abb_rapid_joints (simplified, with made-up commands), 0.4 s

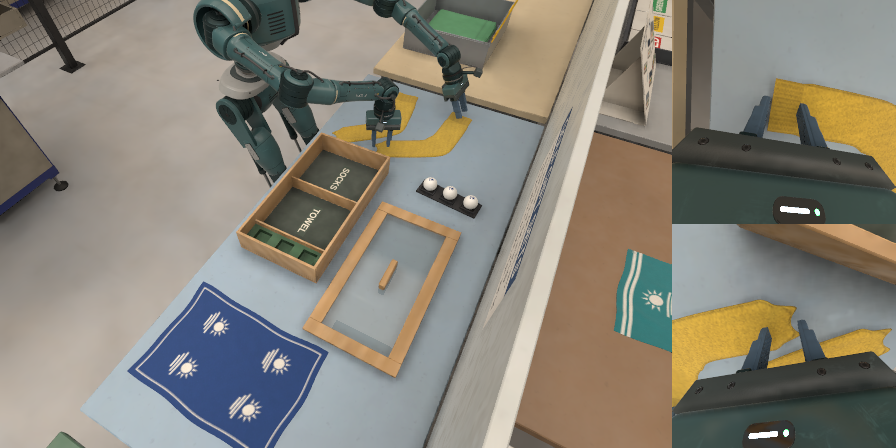R joints 80 17 -103 73 85 -73 118, 518 -74 33, 0 -1 -100, -87 -49 1, 38. L joints 76 17 -99 37 84 -47 19, 708 213 34, 44 -5 -90, -10 -100 1, 38. Torso joints 413. Base. Camera 921 -1100 1009, -30 53 -80, 88 48 -2
T_ROB_R: MoveAbsJ [80.3,17.1,-102.8,72.6,85.5,-72.9,118.2], v10, fine, tool0;
T_ROB_R: g_MoveTo 38.2;
T_ROB_L: MoveAbsJ [76.4,17.4,-98.8,37.1,83.9,-46.8,19.2], v10, fine, tool0;
T_ROB_L: g_MoveTo 38.2;
Set_torso [413.2];
Set_base [0.0,0.0,0.0];

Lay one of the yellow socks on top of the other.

T_ROB_R: MoveAbsJ [78.4,15.7,-104.5,69.5,85.0,-70.0,117.1], v60, fine, tool0;
T_ROB_L: MoveAbsJ [73.8,14.8,-97.4,31.5,84.8,-45.1,15.5], v60, fine, tool0;
Set_torso [411.7];
